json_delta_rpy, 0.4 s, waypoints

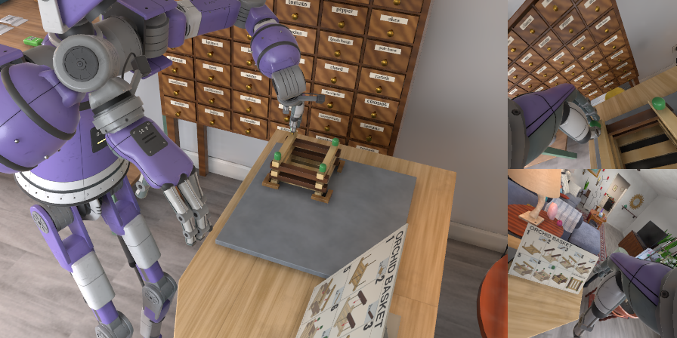R 492 -219 434, 0 0 -100, 100 0 0, 96, tips 15 -12 123, 21 106 124, 4 106 125, -13 107 122. L 283 463 126, -2 1 -100, 42 -91 -2, 10, tips 15 -33 124, 24 -56 125, 7 -59 125, -10 -43 56. Base. Camera 882 -581 927, -45 64 -63, 81 59 3

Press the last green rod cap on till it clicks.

{"right": {"position": {"x": -0.2, "y": 0.0, "z": 0.1}}, "left": {"position": {"x": -0.3, "y": 0.1, "z": -14.4}, "rotation": {"roll": 0.0, "pitch": -0.1, "yaw": 0.0}, "grip": 0.00, "thumb": {"thumb_x": 1.0, "thumb_y": -12.3, "thumb_z": -4.0}, "index": {"index_x": -1.5, "index_y": 6.6, "index_z": -2.3}, "middle": {"middle_x": -0.4, "middle_y": 6.3, "middle_z": -2.9}, "ring": {"ring_x": 0.0, "ring_y": 0.4, "ring_z": 0.3}}, "base": {"forward": 0.0, "left": 0.1, "turn_left": 0.0}}
